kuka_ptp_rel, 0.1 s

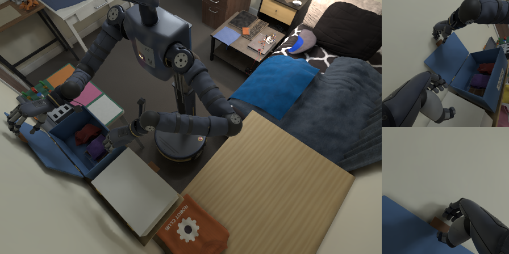R joints 60 7 -47 95 -23 -67 53, 708 -10 644, 85 0 -53, 53 0 85, 36, tips 15 21 125, 21 72 126, 4 72 125, -12 73 121, -28 75 109. L joints 54 74 -39 124 81 -54 12, 500 234 539, 25 -18 -95, -77 56 -31, 50, tips 15 -14 124, 21 -79 126, 4 -79 125, -12 -80 121, -27 -82 109. Torso joints 941. Base. Camera 518 678 1310, -31 -31 -90, -67 75 -3

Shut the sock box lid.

R: PTP_REL {A1 -0.03, A2 0.00, A3 0.00, A4 -0.05, A5 -0.04, A6 0.07, A7 0.04}
R: GRIP(35.9)
L: GRIP(50.1)
